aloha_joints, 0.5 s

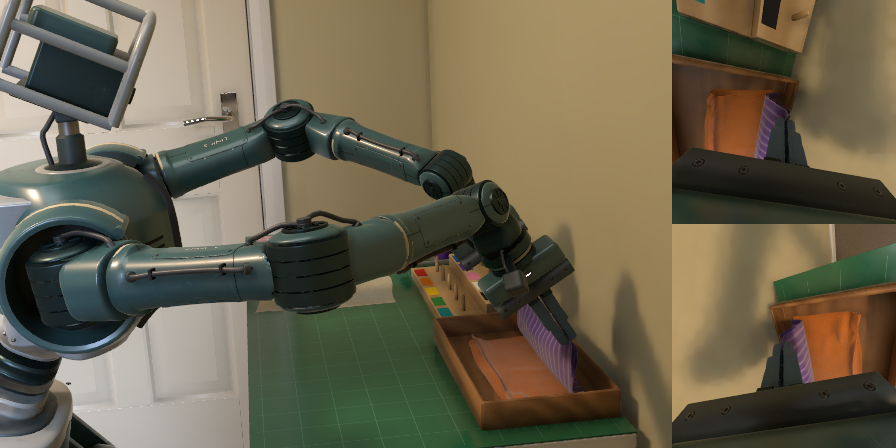R joints 98 32 -97 77 -106 67 -40, 660 -183 106, 53 0 -85, -85 2 -53, 2. L joints 107 6 -116 62 90 -60 -32, 665 31 103, 52 0 -85, 85 -1 52, 2. Torso joints 253. Base. Camera 254 -1339 582, 10 96 -25, 99 -11 -6
[1.874, 0.101, -2.021, 1.073, 1.571, -1.040, -0.556, 0.02, 1.719, 0.562, -1.700, 1.340, -1.851, 1.165, -0.692, 0.02, 0.253, 0.000, 0.000, 0.000]

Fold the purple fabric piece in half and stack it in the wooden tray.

[1.872, 0.133, -2.043, 1.188, 1.555, -1.036, -0.476, 0.00, 1.710, 0.607, -1.737, 1.444, -1.860, 1.161, -0.628, 0.00, 0.253, 0.000, 0.000, 0.000]
